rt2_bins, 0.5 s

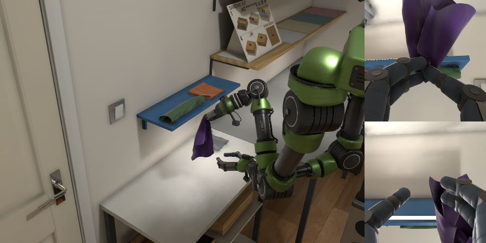R 504 -50 158, 98 2 -18, -4 100 -6, 39, tips 0 -29 146, 12 28 146, -12 28 146. L 542 21 384, 72 -6 -69, 15 99 6, 0, tips 0 6 143, 12 -7 145, -12 -8 145. Camera -189 1071 1093, 55 -67 -50, -76 -64 1

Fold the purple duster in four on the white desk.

0 151 139 130 136 84 121 191 128 132 128 128 125 128 128 125 128 128 128 128 128 128 128 254 128 128 128 128 128 128 128 128 128
